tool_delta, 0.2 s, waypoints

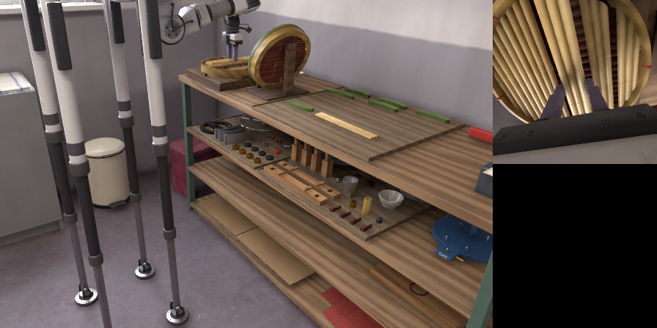R -62 436 2066, 0 100 1, 57 1 -82, 38. Base. Camera 1365, 1 44 90, 100 -2 0

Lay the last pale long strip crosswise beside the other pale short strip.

R501499510500500500491
